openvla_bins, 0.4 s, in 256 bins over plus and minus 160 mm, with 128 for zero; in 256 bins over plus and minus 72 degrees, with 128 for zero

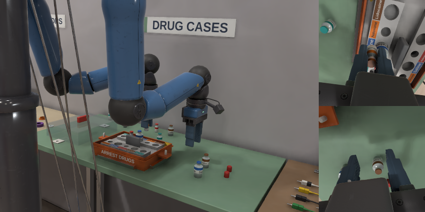R 117 120 1075, -6 97 24, 52 -17 84, 45. L -47 67 1165, -5 97 24, -52 18 -83, 17. Base. Camera 449, 5 -97 -23

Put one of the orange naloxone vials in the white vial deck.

163 143 116 128 128 128 122 132 152 111 128 128 128 30 128 128 128
